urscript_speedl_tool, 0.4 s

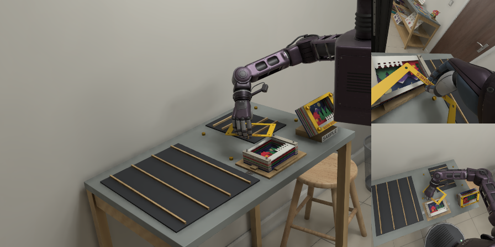R 136 743 1467, 8 99 -11, -23 -9 -97, 9, tips 13 27 105, 17 49 106, 4 49 105, -10 47 102, -23 44 92. Base. Camera 834, -5 42 91, 99 11 0

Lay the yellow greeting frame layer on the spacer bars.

speedl(in_tool([0.069, 0.030, 0.008, 0.07, 0.06, -0.72]), a=5)
rq_move(255)
set_thumb([0.000, 0.000, 0.000])
set_index([0.000, 0.000, 0.000])
set_middle([0.000, 0.000, 0.000])
set_ring([0.000, 0.000, 0.000])
set_little([0.000, 0.000, 0.000])
set_base([0.000, 0.000, 0.000])
